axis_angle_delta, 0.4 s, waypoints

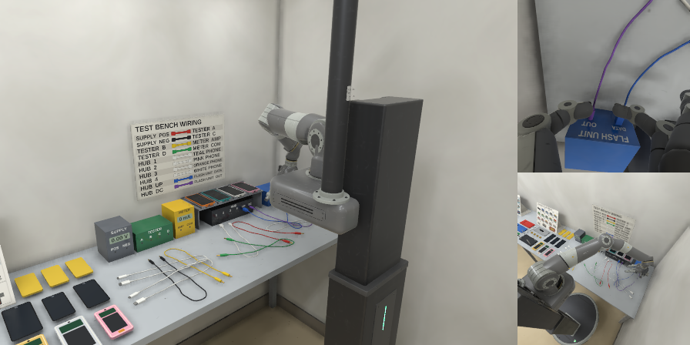R 636 -429 54, 12 2 -99, -16 99 0, 30, tips 0 -29 158, 30 124 157, 0 24 160, -30 124 158. Base. Camera -558 855 721, 70 -65 -30, -67 -74 1

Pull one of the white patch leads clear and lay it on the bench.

position: -3.1 15.9 2.0; rotation: 0.19 0.67 -0.72 3.1; gripper: 2.8; thumb: 0.0 0.2 0.0; index: 0.0 0.0 0.0; middle: 0.0 0.0 0.0; ring: 0.0 0.1 0.0
base: 0.0 0.0 0.0
